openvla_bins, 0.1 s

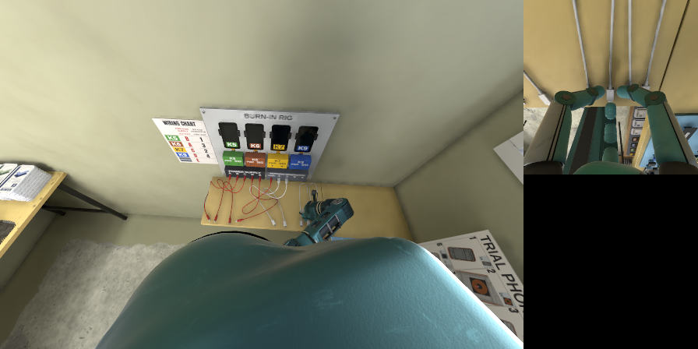R 230 226 841, 0 58 81, 82 47 -33, 23, tips 0 -19 153, 17 10 152, -17 10 152. Base. Head -30 57. Camera 855, 0 -54 -84

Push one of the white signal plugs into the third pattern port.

128 129 129 128 128 128 39 128 128 128 128 128 128 128 128 128 128 128 128 128 128
